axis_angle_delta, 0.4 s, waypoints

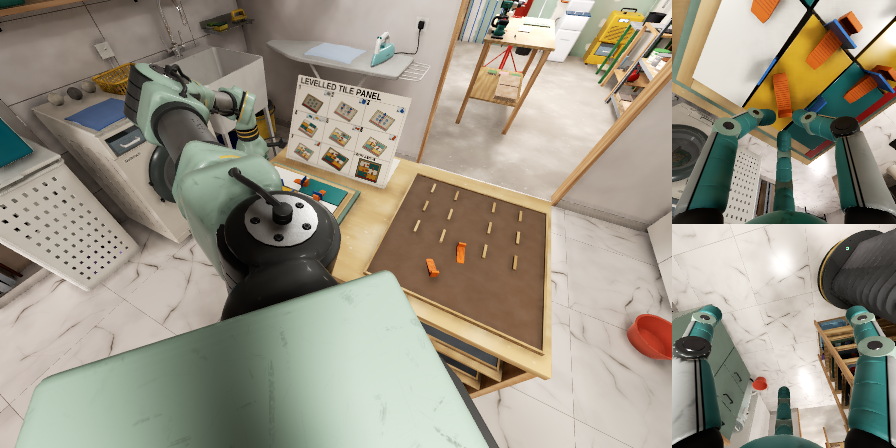R 345 -476 267, 0 0 -100, 0 100 0, 142, tips 0 -82 147, 71 41 147, -71 41 147. L 32 788 85, 0 0 -100, 37 -93 0, 22, tips 0 20 146, 16 -10 147, -16 -9 147. Base. Head 71 50. Camera 47 74 643, 21 61 -76, 95 -33 0

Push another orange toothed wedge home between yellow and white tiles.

right position: 0.0 0.0 0.0
left position: 0.0 -0.1 -2.4; rotation: 0.00 0.01 1.00 7.9; gripper: 1.3; thumb: 0.0 -0.4 0.0; index: -0.4 0.2 0.0; middle: 0.4 0.3 0.0
base: 0.0 0.0 0.0
head: -0.1 0.0
